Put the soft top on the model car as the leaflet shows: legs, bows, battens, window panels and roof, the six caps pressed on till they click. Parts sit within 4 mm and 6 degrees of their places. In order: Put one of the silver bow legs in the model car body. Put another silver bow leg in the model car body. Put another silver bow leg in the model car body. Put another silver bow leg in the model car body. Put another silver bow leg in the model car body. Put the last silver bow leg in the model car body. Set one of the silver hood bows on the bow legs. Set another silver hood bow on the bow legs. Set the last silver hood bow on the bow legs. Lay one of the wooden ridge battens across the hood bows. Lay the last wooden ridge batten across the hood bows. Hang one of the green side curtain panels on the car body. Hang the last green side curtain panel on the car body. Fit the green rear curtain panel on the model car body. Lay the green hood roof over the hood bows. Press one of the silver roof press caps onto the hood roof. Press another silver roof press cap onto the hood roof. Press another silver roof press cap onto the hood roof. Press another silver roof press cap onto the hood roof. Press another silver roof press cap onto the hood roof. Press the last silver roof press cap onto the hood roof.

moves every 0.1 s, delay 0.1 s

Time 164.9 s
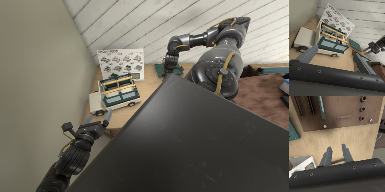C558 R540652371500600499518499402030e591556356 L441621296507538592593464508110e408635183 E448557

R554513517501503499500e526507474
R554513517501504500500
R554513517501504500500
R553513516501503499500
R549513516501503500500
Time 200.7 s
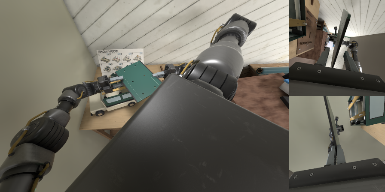C558 R509616354404501474501600500005e590553357 L467617347595499532499400499044e417587260 E448557

hold
hold
L500500499500500500460
L500500499500500500460
L500500499500500500460
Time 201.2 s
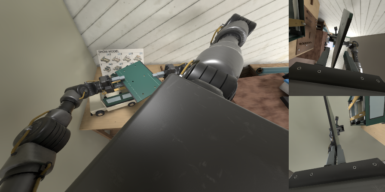C558 R509616354404501474501600500005e591554357 L468617347595499532499400499036e418587260 E448557

L500500500500500500471
hold
hold
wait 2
R499499499500500500519
hold
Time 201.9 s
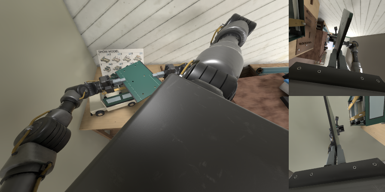C558 R509617354403501474501600501005e590553357 L468618347595498532499400499005e418587260 E448557

hold
L500498499
hold
hold
R504500501
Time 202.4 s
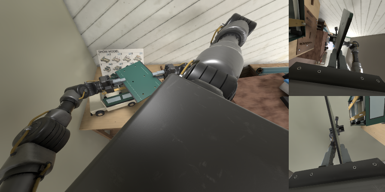C558 R509616354403501474501600501024e590553357 L468618347595499532500400499005e417587260 E448557

R511500502
R519500504
R526500506
R526500507
R520500505
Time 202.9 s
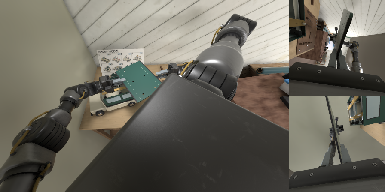C558 R516616356403501474501600501024e591553357 L468618347595499532500400499005e417587260 E448557

R510494502 L498501500500497499500
R500484500500500499500 L496503500500494499500
R489479501501501495500 L493506499500489500500
R479484501502501489500 L491507498500485500500
R472493501503501485500e489454502 L488508498499482500500
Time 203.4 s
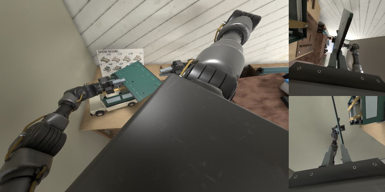C558 R520612358403503474503600501024e590547356 L467619348592500540500400499005e411591255 E448557

R469501501503502482500 L487508498499481500500
R468507502503502481500 L488509499500481500500
R468509503503502480500 L489509500500481500500
R468509503504502480500 L489509500499482500500
R468509503504502480500 L488509499499482500500
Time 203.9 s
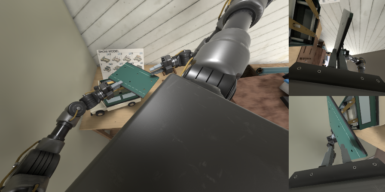C558 R504612359408533478533594505024e585528358 L461624348573502568502400501005e404609237 E448557

R468508503504502480500 L487509498500481499500
R468508503504502479500e476483508 L487509498500481499500e515529475
R468507503504502479500e471484510 L488509498499481500500
R468508503503502480500e462485513 L488509498499481500500
R469507504503502480500e449481514 L487509498499482499500
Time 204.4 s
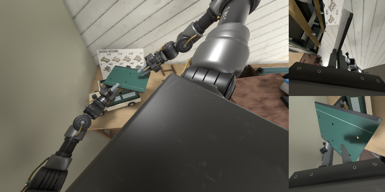C558 R488617361425564484563577509024e574519361 L455629348547505588502400504005e409623224 E448557

R468507504504502480500e434474512 L487509497500482499500
R467505503504502481500 L487509497500481500500
R467506502504502481500 L487511496500481500500
R468505502504501480500e425481497 L488510496499482499500
R469506502503501480500e433490495 L488510496499482499500
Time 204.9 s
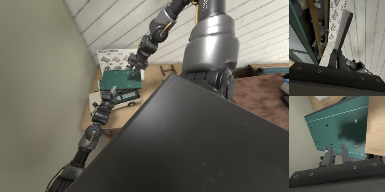C558 R472620362450586491586551510024e542508365 L448634346515507599500400507005e420633217 E448557

R470505503503502481500e439497494 L491507497500485500500
R471505503504502481500e442503493 L494506498500489500500
R470506503504502481500e450516498 L496503499501494500500
R470508502504502481500e460535506
R475507502503502484500e470543510 L499499500501499500500
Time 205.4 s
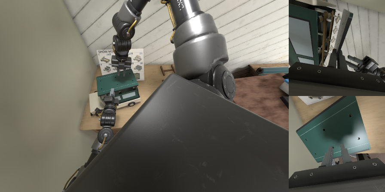C558 R456624364482598497598518510024e510508363 L444638345492509599497400508005e431637215 E448557

R483506502502501489500e479539509
R492504502501501494500e488526506
Re495513503
R501500499
hold
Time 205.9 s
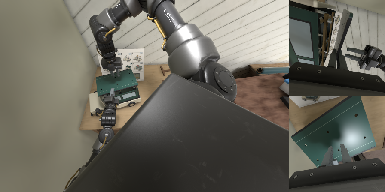C558 R449627365500600500600500507024e501524366 L444638345491508599497400508005e432637215 E448557

hold
hold
hold
L500499500
hold
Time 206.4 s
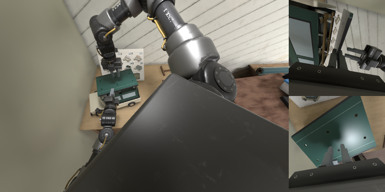C558 R449627365500600500600500507024e502524367 L444638345491508599497400508005e432637215 E448557

hold
hold
R500499500
R501498503
R504495507501501500500 L500499500
R507492512502503500500
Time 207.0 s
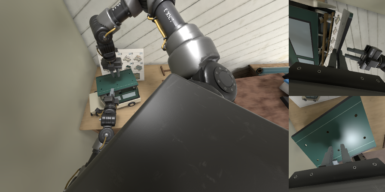C558 R449626365499600500600501507024e502524367 L443638345491508599497400508005e432637215 E448557

R510488517502505500500
R513484522502506500500e513486499
R517480526502507500500e517482498
R520476529503508500500e521481498
R524474531503509501500e525482499
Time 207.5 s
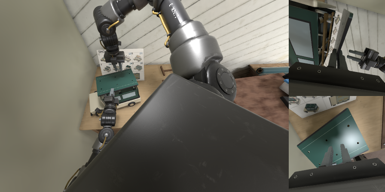C558 R454620374500600503600500499024e508518367 L443638345491508599497400508005e432637215 E448557

R528471533503510501500e529480498
R533469534502512502500e533480497
R537468534502513502500e536481496
R541468533501514503500e540482495
R544468530500515504500e543484494
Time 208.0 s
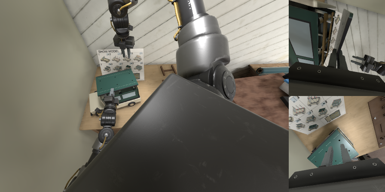C558 R469605391498600508598504480024e524508366 L443638345491508599497400508005e432637215 E448557

R547469527499515505500e546487492
R550471524498516506500e548490491
R551474520497516507500e549494490
R551478516495516508500e550498489
R550484510494515510500e550504489
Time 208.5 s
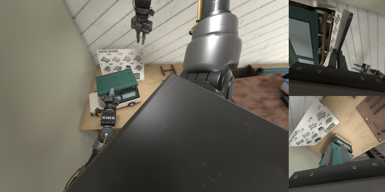C558 R493590405490599507588512454024e548503362 L443638345491508599497400508005e432637215 E448557

R547489506493515511500e549509489
R543495502491514512500e547514490
R538500498490513512500e544519491
R533505495489512513500e541524492
R525509492488510514500e537529493
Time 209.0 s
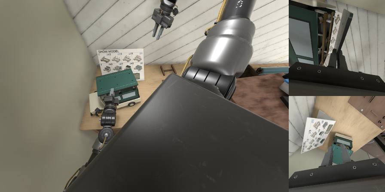C558 R516585408470595498570520432024e573508356 L443638345491508599497400508005e432637215 E448557

R518512490488508515500e533532494
R510515488488506516500e527533496
R502516487487504516500e522537499
R495515486487503516500
R488514486487501515500
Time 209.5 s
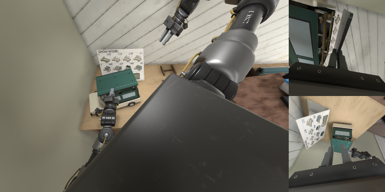C558 R524592403445582484554521419024e589525354 L443638345491508599497400508005e432637215 E448557

R483513486487499515500e505535506
R479510486488498514500e499536508
R474507486489497514500e495534508
R472504486490495513500e491530511
R470502487491495512500e488527511
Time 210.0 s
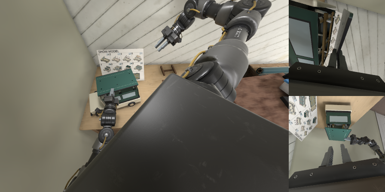C558 R516598396426560468550517415024e591543356 L443638345491508599497400508005e432637215 E448557

R469499488492494511500
R469496488492494510500
R471494488493493509500
R472492489494493508500e481511511
R473490490495494508500
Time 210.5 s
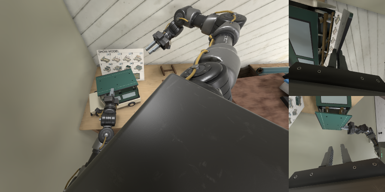C558 R501597390421540452556514419024e583554362 L443638345491508599497400508005e432637215 E448557

R475489491496494507500
R479490491497494505500
R481489493497495504500
R483490494498495504500e486499506
R486491495498496503500
